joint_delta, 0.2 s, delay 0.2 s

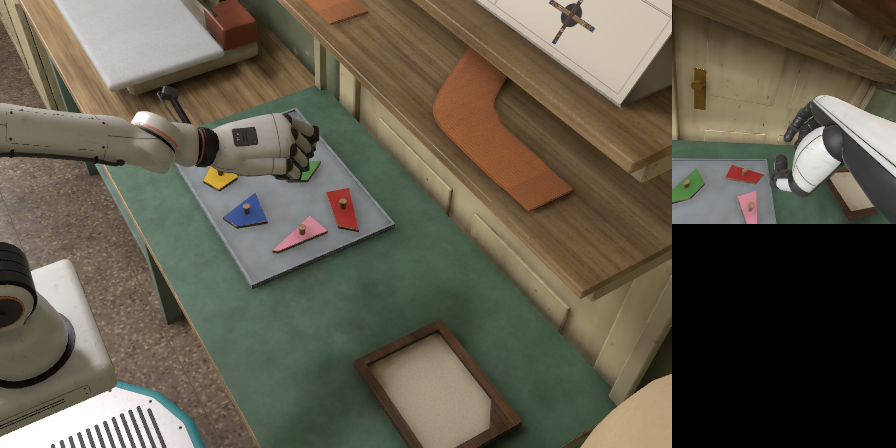R joints 2 -19 137 47 -4 -20, 609 11 1059, 51 20 -84, 83 -39 41, 16, tips 24 40 155, 24 92 157, 9 62 105, -14 57 94, -30 56 85. Torso joints 435. Camera 197 -930 1980, 32 60 -73, 88 -47 0

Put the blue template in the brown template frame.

R375498561780347205500t500500499i500500500m500500500r500500500l500500500
